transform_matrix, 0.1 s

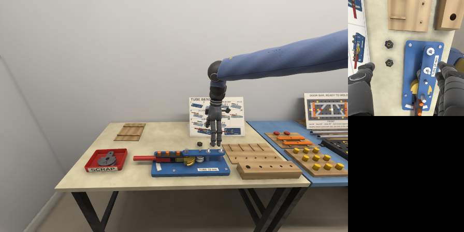R 813 -22 158, 0 0 -100, -96 -28 0, 152, tips 0 -92 177, 15 90 178, -15 90 178. Base. Camera 146 20 584, 86 23 -45, 26 -97 0
matrix: 0.279 -0.960 -0.001 0.813 -0.960 -0.279 0.004 -0.022 -0.004 0.000 -1.000 0.158; gripper: 0.152; thumb: 0.000 -0.092 0.177; index: 0.015 0.090 0.178; middle: -0.015 0.090 0.178
base: 0.000 0.000 0.000

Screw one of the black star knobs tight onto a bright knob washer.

matrix: 0.320 -0.947 -0.002 0.818 -0.947 -0.320 0.005 -0.018 -0.006 0.000 -1.000 0.164; gripper: 0.138; thumb: 0.000 -0.080 0.177; index: 0.015 0.078 0.178; middle: -0.015 0.078 0.178
